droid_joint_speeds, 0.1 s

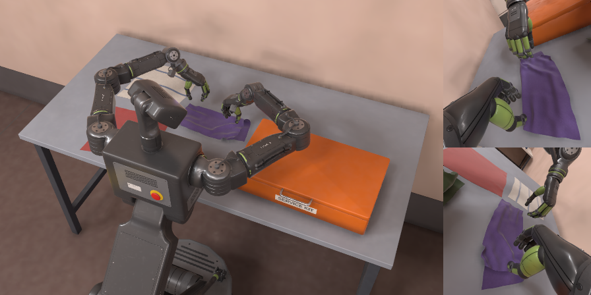R joints 94 37 -98 92 105 -49 -22, 511 -65 77, 1 -2 -100, 31 95 -1, 36, tips 15 21 124, 21 73 125, 4 72 125, -13 73 121, -27 75 110. L joints 87 34 -88 67 117 -66 -42, 567 128 76, -14 -3 -99, -33 95 2, 37, tips 15 -21 124, 21 -72 125, 4 -73 126, -13 -72 121, -28 -75 109. Torso joints 336. Base. Camera -876 -674 1562, 61 29 -74, 41 -91 -2

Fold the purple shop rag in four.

[-0.03, 0.06, 0.08, 0.14, 0.25, -0.14, -0.69, 0.62, 0.000, 0.000, 0.000, 0.000, 0.000, 0.000, 0.000, 0.000, 0.000, 0.000, 0.000, 0.000, 0.000, 0.000, 0.000, -0.04, -0.23, 0.14, -0.41, 0.17, -0.48, -0.72, 0.61, 0.000, 0.000, 0.000, 0.000, 0.000, 0.000, 0.000, 0.000, 0.000, 0.000, 0.000, 0.000, 0.000, 0.000, 0.000, -0.006, 0.000, 0.000, 0.00]
